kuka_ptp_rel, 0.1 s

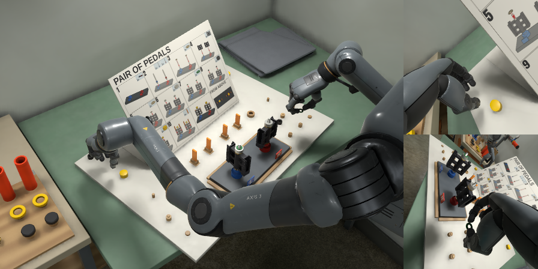R joints -16 18 -1 138 40 -86 -38, 413 -229 130, 12 -6 -99, 61 79 3, 4, tips 17 30 108, 25 58 109, 6 44 65, -13 41 59. L joints 42 28 -29 59 36 -52 12, 743 255 71, 0 0 -100, -99 16 0, 26, tips 17 -25 124, 25 -68 125, 6 -67 124, -13 -40 67. Torso joints 720. Base. Camera -31 740 1045, 46 -54 -71, -76 -66 0

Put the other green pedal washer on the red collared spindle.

R: PTP_REL {A1 2.41, A2 -0.72, A3 -3.93, A4 0.42, A5 -4.92, A6 -0.99, A7 5.06}
R: GRIP(0.0)
L: PTP_REL {A1 0.05, A2 -0.02, A3 0.00, A4 -0.13, A5 0.06, A6 0.05, A7 -0.07}
